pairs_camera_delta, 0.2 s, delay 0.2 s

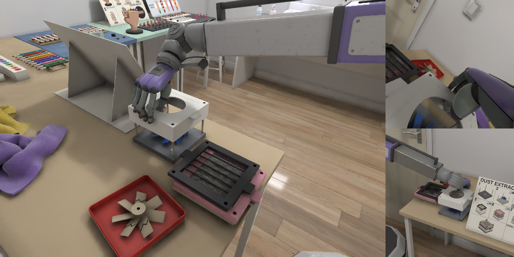R -102 -31 620, -17 92 34, -45 24 -86, 16, tips 15 35 120, 21 68 122, 3 64 122, -12 65 118, -28 68 108. Base. Camera 1216, 5 -81 -58

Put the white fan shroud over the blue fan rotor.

position x=-1 y=+37 z=+28 rotation rx=+0.2 ry=+0.2 rz=+0.1 grip=-15 thumb thumb_x=-2 thumb_y=+23 thumb_z=-11 index index_x=+0 index_y=-9 index_z=-2 middle middle_x=+2 middle_y=-21 middle_z=-11 ring ring_x=+0 ring_y=-4 ring_z=-1 little little_x=+0 little_y=+0 little_z=+0
